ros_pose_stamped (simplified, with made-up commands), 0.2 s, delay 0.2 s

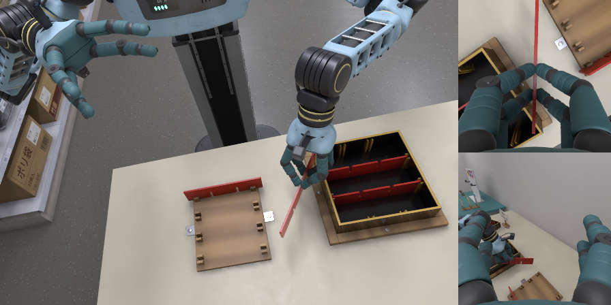R 464 -53 422, 60 80 -7, 80 -60 2, 112, tips 19 -66 131, 19 66 131, -19 66 131, -19 -66 131. L 498 202 112, 30 -18 -94, -50 -86 1, 0, tips 19 7 130, 19 -6 130, -19 -7 130, -19 7 131. Camera 819 136 687, -57 -12 -81, 6 98 -18
right_pose: {position: {x: 0.4638, y: -0.0525, z: 0.4222}, orientation: {x: -0.651, y: -0.334, z: -0.612, w: 0.299}}
right_gripper: {position: 0.1117}
right_thumb: {thumb_x: 0.0186, thumb_y: -0.0658, thumb_z: 0.1312}
right_index: {index_x: 0.0186, index_y: 0.0657, index_z: 0.1312}
right_middle: {middle_x: -0.0186, middle_y: 0.0657, middle_z: 0.1312}
right_ring: {ring_x: -0.0186, ring_y: -0.0657, ring_z: 0.1312}
left_pose: {position: {x: 0.4982, y: 0.2019, z: 0.1120}, orientation: {x: 0.950, y: -0.257, z: 0.170, w: 0.050}}
left_gripper: {position: 0.0000}
left_thumb: {thumb_x: 0.0187, thumb_y: 0.0072, thumb_z: 0.1297}
left_index: {index_x: 0.0186, index_y: -0.0060, index_z: 0.1303}
left_middle: {middle_x: -0.0186, middle_y: -0.0065, middle_z: 0.1302}
left_ring: {ring_x: -0.0186, ring_y: 0.0067, ring_z: 0.1306}

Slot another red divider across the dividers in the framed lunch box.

right_pose: {position: {x: 0.4636, y: -0.0522, z: 0.4223}, orientation: {x: -0.651, y: -0.334, z: -0.613, w: 0.299}}
left_pose: {position: {x: 0.4781, y: 0.2544, z: 0.1116}, orientation: {x: 0.981, y: -0.089, z: 0.172, w: 0.018}}
left_thumb: {thumb_x: 0.0187, thumb_y: -0.0180, thumb_z: 0.1132}
left_index: {index_x: 0.0186, index_y: 0.0318, index_z: 0.1001}
left_middle: {middle_x: -0.0186, middle_y: 0.0294, middle_z: 0.1010}
left_ring: {ring_x: -0.0186, ring_y: -0.0311, ring_z: 0.1007}
